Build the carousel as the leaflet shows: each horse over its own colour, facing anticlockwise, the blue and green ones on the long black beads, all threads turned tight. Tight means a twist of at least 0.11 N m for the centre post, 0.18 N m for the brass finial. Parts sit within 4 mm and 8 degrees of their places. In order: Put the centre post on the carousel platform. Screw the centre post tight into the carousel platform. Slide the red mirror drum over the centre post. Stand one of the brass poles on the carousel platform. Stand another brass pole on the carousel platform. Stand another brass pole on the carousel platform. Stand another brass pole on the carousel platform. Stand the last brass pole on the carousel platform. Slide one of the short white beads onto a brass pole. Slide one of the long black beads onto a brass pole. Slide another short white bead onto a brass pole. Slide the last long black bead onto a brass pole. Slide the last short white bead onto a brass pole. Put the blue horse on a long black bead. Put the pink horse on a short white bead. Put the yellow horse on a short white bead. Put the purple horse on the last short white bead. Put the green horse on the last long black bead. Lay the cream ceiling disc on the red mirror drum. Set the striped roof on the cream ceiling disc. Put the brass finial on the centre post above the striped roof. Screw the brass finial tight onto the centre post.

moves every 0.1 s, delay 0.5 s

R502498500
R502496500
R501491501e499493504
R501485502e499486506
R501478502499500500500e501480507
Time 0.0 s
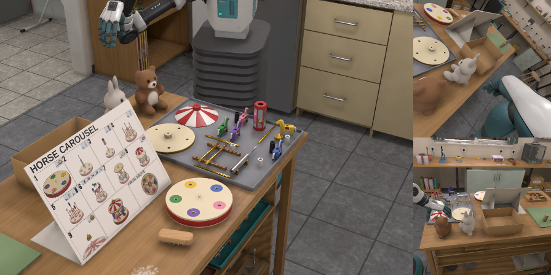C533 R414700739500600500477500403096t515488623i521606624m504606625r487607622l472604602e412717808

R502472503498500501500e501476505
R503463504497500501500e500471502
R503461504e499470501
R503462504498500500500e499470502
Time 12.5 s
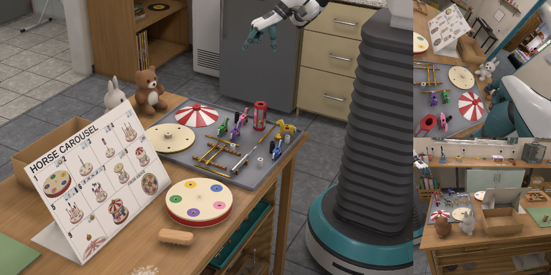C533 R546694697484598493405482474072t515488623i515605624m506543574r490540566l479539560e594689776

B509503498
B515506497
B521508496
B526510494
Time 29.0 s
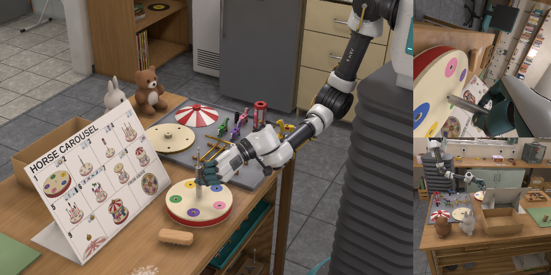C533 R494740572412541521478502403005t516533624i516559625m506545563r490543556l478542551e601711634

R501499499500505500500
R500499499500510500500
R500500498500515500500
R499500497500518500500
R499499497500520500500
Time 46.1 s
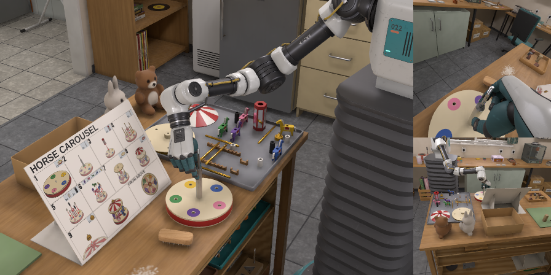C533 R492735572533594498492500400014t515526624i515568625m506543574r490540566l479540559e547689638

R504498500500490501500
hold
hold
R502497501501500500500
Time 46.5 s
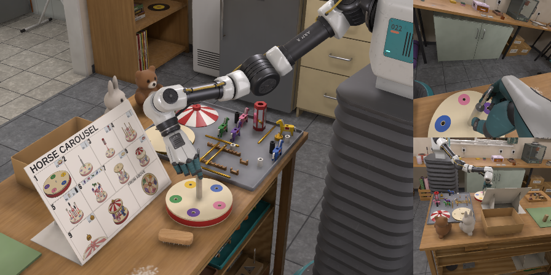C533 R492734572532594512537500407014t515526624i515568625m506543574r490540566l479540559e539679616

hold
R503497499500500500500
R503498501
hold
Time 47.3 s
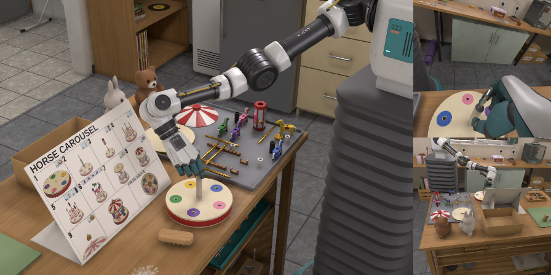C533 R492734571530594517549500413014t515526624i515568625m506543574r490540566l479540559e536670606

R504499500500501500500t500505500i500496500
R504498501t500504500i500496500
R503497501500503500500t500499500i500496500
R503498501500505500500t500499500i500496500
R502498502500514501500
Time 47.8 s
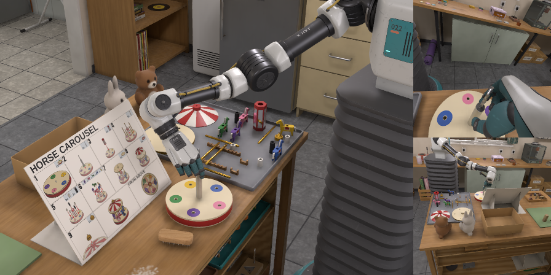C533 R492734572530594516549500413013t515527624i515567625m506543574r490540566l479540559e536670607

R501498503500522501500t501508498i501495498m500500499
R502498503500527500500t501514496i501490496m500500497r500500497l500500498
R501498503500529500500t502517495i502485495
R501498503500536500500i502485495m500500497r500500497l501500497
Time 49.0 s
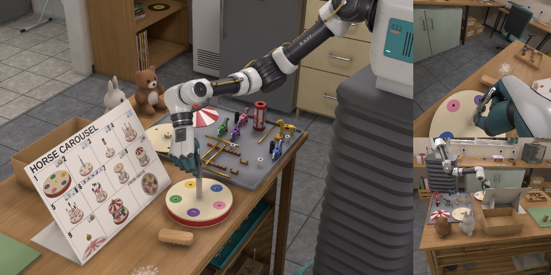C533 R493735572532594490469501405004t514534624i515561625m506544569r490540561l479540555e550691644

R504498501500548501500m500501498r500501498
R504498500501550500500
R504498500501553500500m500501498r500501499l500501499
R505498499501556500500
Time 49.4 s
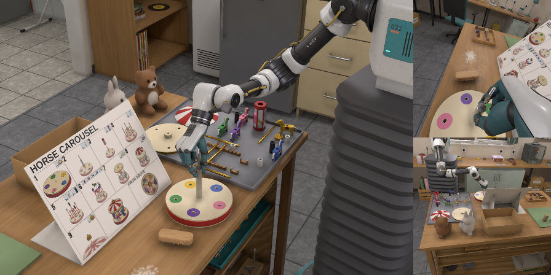C533 R493735572520594473419501441004t514534624i515562625m506544566r490541558l479540553e562697654

R505498498501558500500
R504498498501560500500
R504498497501560500500
R503498497501560500500
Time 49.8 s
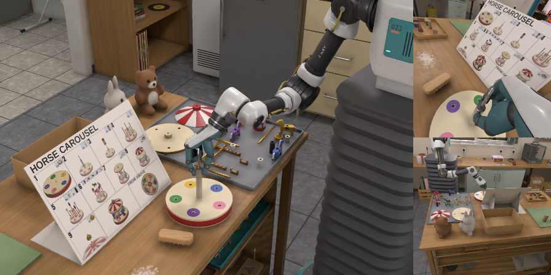C533 R493735573500594465400500502004t515534624i515561625m506545564r490542556l478541552e578708641

R503498496501560500500t501515495r499501499
R502497497501551500500
R502497498501535500500
R502497500500519500500
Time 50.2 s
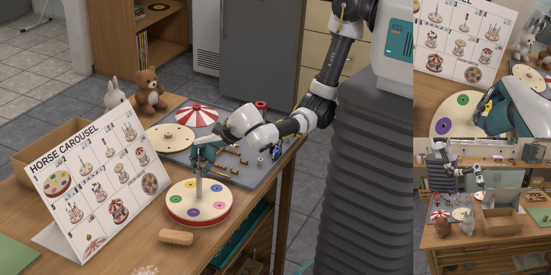C533 R494735572476594475431501572005t516533624i515561625m507545562r490542556l478542551e584709615

R502497500500508500500
hold
hold
hold
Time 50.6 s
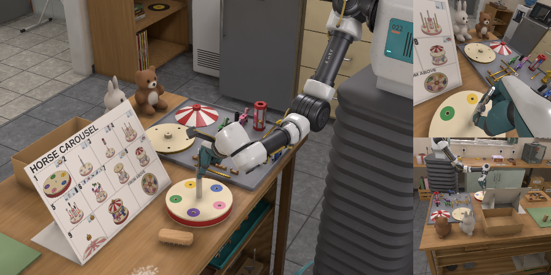C533 R494735572466594501502500600005t515533624i515561625m507545562r490543556l478542551e573697594

R502498501499499500500t500508498i501493498
R502498501499498500500t499500500i500499500
R502498500500497500500t500498500i500502500
R502498500500492500500t500496500i500504500
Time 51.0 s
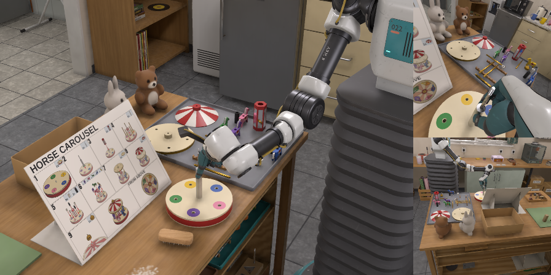C533 R494735572467594507519499598005t515533624i516560625m507545562r489543556l478542551e569693591

R501499501500474500500t500495500i499506500m500500502r500499502l500499501
R501499503500454500500m500499507r500498506l500500503
R501499505500442500500m500499505r500499504l500499503
R500497505500440501500m500499507r501498504l501498506
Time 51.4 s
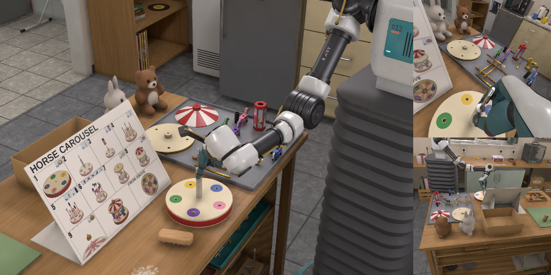C533 R494735572467594506518500598007t515531625i515561625m507545562r489543556l478542551e569694591

R499497504500440501500m500500505r500499505
R498498503500440501500i500499500m500500505l501500503
R498498501500442500500r500501503l500500502
R498498500500443500500m500500502r500500502
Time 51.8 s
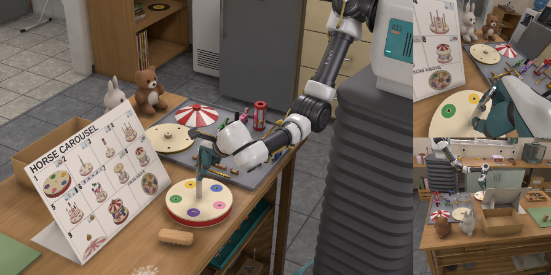C533 R494735572468594492476500597014t515526625i515567625m507544566r490541559l478541553e576701598

R498498499499445500500
R498498499499448500500r500500501l501500501
R497498499499450500500
R497498499500452499500
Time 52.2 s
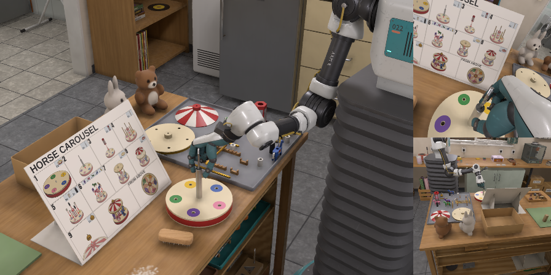C533 R494735573483594471413500549015t515526625i515568626m507543573r490540564l478540558e584710620

R497499499500453499500
R497499498500453499500
R497498498500454499500
R498497497499453499500
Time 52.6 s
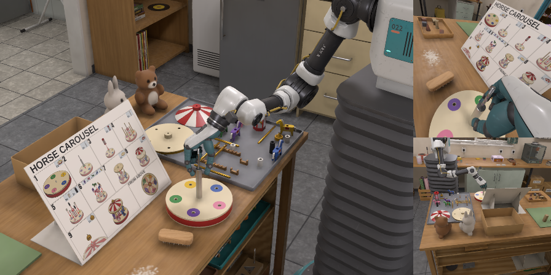C533 R494735573507594467403500478015t515526625i515567626m507543574r490540566l479539559e575706645

R499497496499452499500
R499497496499452500500
R501497496500456500500
R502497497500462500500
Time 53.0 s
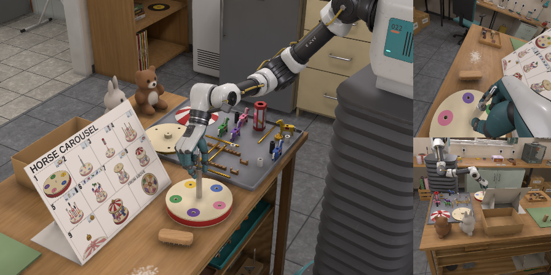C533 R493735573526594479436501423015t515526625i515567626m507543574r490540566l479539560e559696654

R502498498500466500500
R502497498500470501500
R503497499500475501500
R503497500500482500500
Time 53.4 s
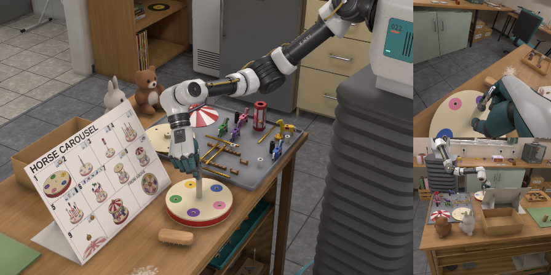C533 R493735572534594498494500400015t515526625i515567626m507543574r490540566l479539560e547689638

hold
hold
R503499502501500501500
hold
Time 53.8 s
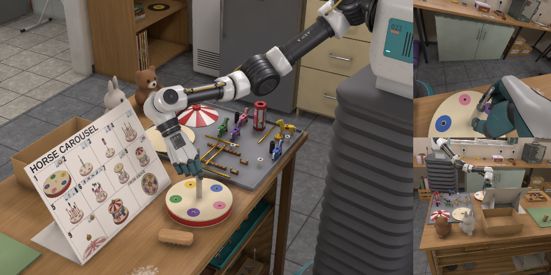C533 R493735572531594513538500407015t515526625i515567626m507543574r490540566l479539560e539679616

hold
R502498499t501506500i501494500
hold
Rt500506500i500494500
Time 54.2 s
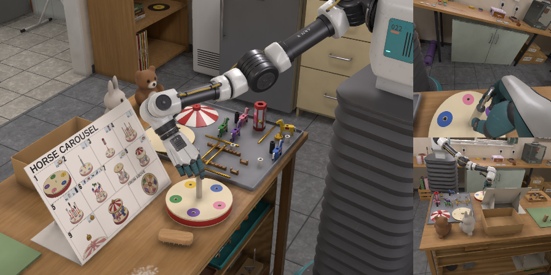C533 R493735572530594516548499413015t515526625i515567626m507543574r490540566l479539560e536671607

R503498501500501500500t500505500i501494500
R503497501500503500500t500501499i500498499
R502498501500506500500t500507498i501493498m500500499r500500499l500500499
R502498502500513500500t501513495i502488495m500500497r500500497l500500497
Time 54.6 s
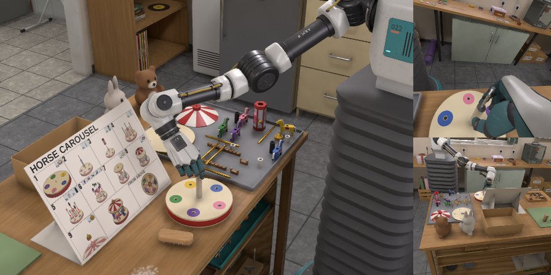C533 R493735572530594517548500412010t515529625i515564626m507543574r490540566l479539560e537672608

R502498502500521501500t502517494i503484494
R502498503500526501500t502516495m500500497r500500497l501500497
R502497503499527500500m500500497r500500497l501501498
R501498503499533500500t504515496m500500497l501501498
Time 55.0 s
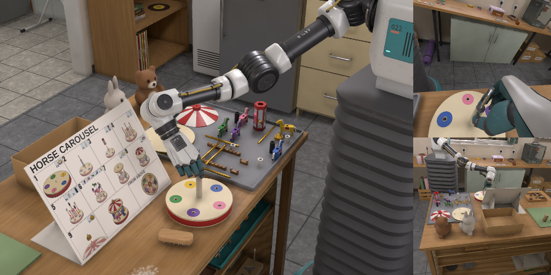C533 R493735572530594516546500411006t515531625i515561626m507543574r490540566l479539560e537672608

R501498503500541500500m500500497r500500497l500500498
R502498503500547500500
R503498503499548500500m500500497r500501497l500500498
R504498503499547500500
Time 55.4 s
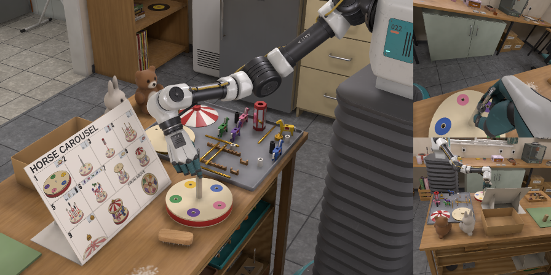C533 R493735572533594507520501402004t513533624i516560625m507544570r490540563l479540556e541683621

R504498502500547500500m500500497r500501498l500501498
R504498501500546500500
R504498501499547501500t505513496m500501498r500501498
R504498501500547501500
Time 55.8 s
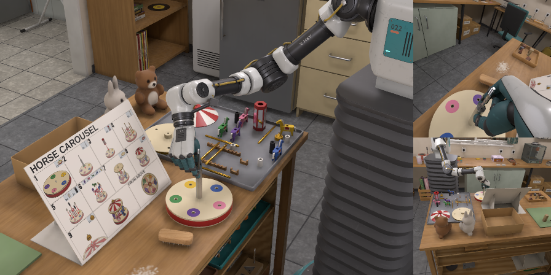C533 R493735572531594486458501409004t514533624i516561625m507544567r490540559l479540554e552692648

R504497500500548501500
R504498499500550501500r499501499l500501499
R505497499501552501500
R505497498501555500500
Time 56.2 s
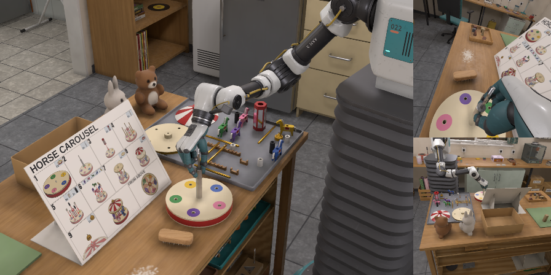C533 R493735573520594472417501445004t514534624i516561625m507544564r490541557l478541552e562697654

R504498497501558500500
R504498497501559500500
R504497496501560500500
R503497496501560500500
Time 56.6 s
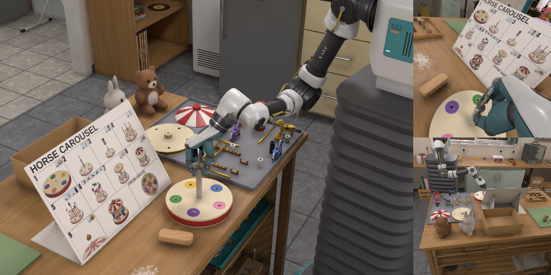C533 R493735573498594465400500508004t515534624i516561625m507545563r490542556l478542551e577708642

R502497495501560500500
R501497496501554500500
R501496497501539500500
R501496499501524499500
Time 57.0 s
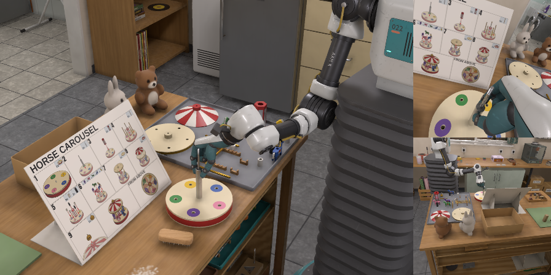C533 R494735573475594477435501576005t516533624i516561625m507545563r490542556l478542551e585709616

hold
R501497500500503500500
hold
hold
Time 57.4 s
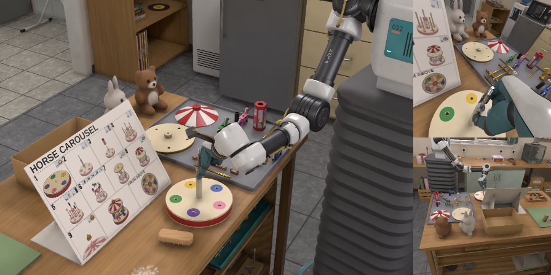C533 R494735572466594501505500600005t516533624i516561625m507545563r490542556l478542551e574699595

Rt502513496i501487496r500501500
R501497500500499500500t501506499i500494499
R501497500500497500500t500499500i500501500r500499500
R501498501500492500500t500497500i500502500r500499500
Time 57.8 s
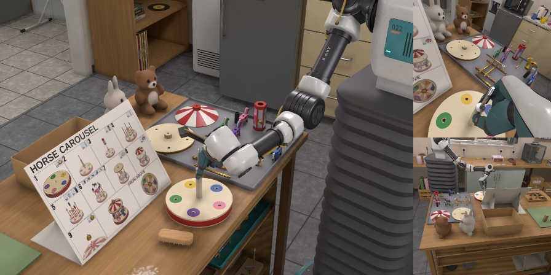C533 R494735572467594507519500598005t516533624i516560625m507545563r490542556l478542551e569694591

R501498502500475500500t501495500i501504500
R501499503500456500500t500494500i500505500m500500503r500499504l500499503
R502499504500445500500t500496500m500499504
R501498504500441500500m499500507r500499507l501498506
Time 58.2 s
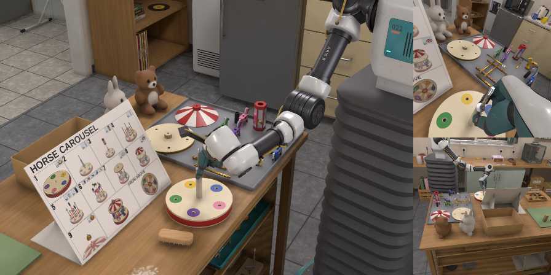C533 R494735572466594506518500598006t515532625i515561626m507545563r490543556l478542551e569694591

R500498504500440501500m499500506l500499503
R498498503500441501500m500500506r500500504l500500503
R498498501500442501500m500499504r500500502l500500502
R497498500500442500500m500500502r500500502
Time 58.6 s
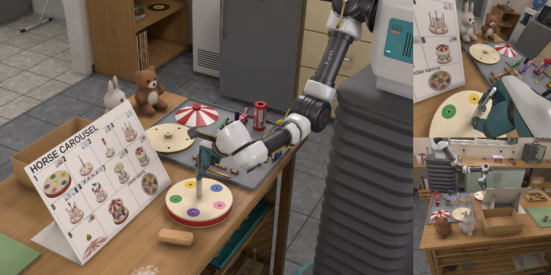C533 R493735572467594492478500597014t516527625i516566626m507544564r490541558l478541552e575700598

R498498500500445500500m500500502r500500502
R498498499500448500500m500500501l501500501
R498498499499450500500
R498499499499451499500
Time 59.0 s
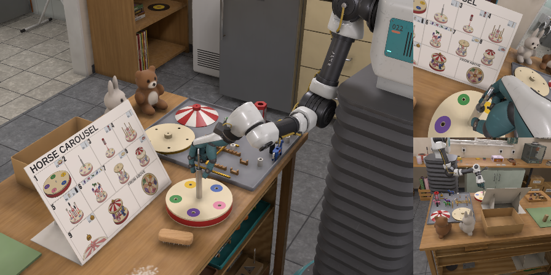C533 R493735573483594471414500551015t515526625i516568626m506544572r490541564l478540557e584710620

R497499499500452499500l500499501
R497499498500454499500
R497498497500454499500
R498497497500453499500
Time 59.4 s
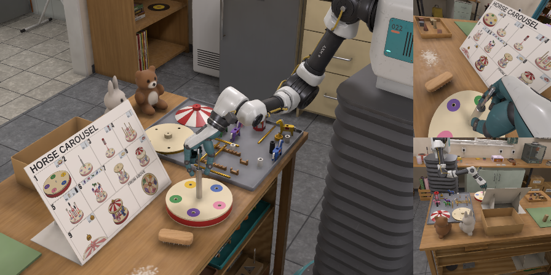C533 R493735573506594468402500480015t515526625i516568626m506543574r490541566l478540559e575706644

R498497497500453499500
R499497496499452500500
R501497496499456500500
R502497497500462500500
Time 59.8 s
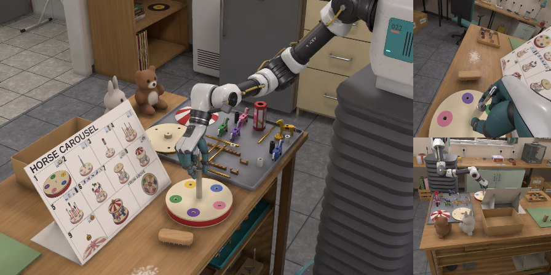C533 R493735573525594479434500425015t515526625i516568626m506543574r490541566l478539560e560696654

R502498498500466500500
R502497498500469500500
R502497499500475500500
R503497499501481501500
